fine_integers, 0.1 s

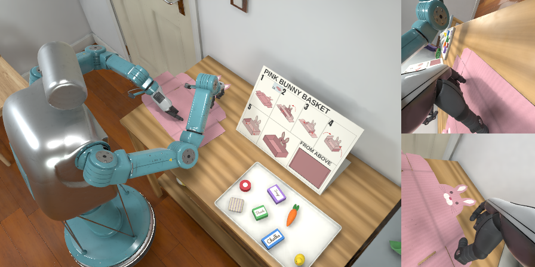R 665 -102 37, -11 -5 -99, 90 42 -13, 29, tips 16 16 107, 16 77 108, 6 44 75. L 503 -8 10, 42 -1 -91, 0 100 -1, 74, tips 12 15 122, 13 -105 124, 6 -44 74. Base. Camera 109 -930 1268, 27 49 -83, 80 -59 -8
66471,-10242,3664,-16506,-25864,1616,2916,1569,1629,10695,1609,7724,10769,619,4367,7458,50317,-790,995,-17,27094,-148,7427,1218,1489,12182,1294,-10508,12358,596,-4368,7433,0,0,0

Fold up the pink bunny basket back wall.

66562,-10316,2913,-16582,-25855,1599,2895,1559,1610,10691,1606,7736,10770,597,4364,7406,50495,-622,-362,77,27231,3,5923,1857,897,12378,1727,-10673,12368,595,-4367,7422,0,5,-1
